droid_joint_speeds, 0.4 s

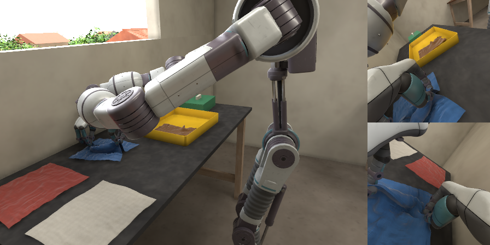R joints 68 1 -53 28 81 -63 -69, 838 64 43, -1 0 -100, 19 98 -1, 0, tips 21 47 152, 31 62 155, 7 57 152. L joints 62 32 -69 77 97 -69 -71, 663 62 69, 0 -1 -100, 23 97 -1, 0, tips 23 -45 151, 29 -65 153, 7 -58 153. Torso joints 569. Base. Camera 22 1040 565, 28 -90 -35, -96 -29 -3

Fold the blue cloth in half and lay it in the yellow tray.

[-0.01, 0.02, 0.00, 0.06, -0.01, -0.01, 0.05, 1.00, 0.000, 0.003, -0.001, 0.000, 0.000, 0.000, 0.000, 0.000, 0.000, 0.00, 0.00, 0.00, 0.00, 0.00, 0.00, 0.00, 1.00, 0.000, 0.000, 0.000, 0.000, 0.000, 0.000, 0.000, 0.000, 0.000, 0.000, 0.000, 0.000, 0.000]
